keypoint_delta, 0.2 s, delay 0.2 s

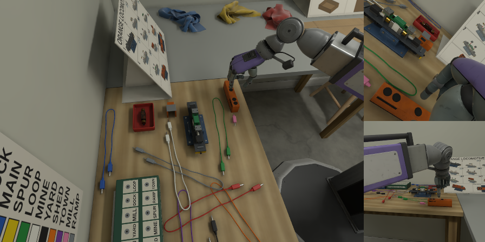R 201 546 523, 0 100 0, -100 0 -7, 18, tips 15 20 122, 15 69 123, 6 36 86, -9 31 78, -18 32 70. Base. Camera 625, 0 83 56, 100 0 0

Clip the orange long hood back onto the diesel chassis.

R502512502495501501506501501t500503500i500503500m500501500r500500499l500501501
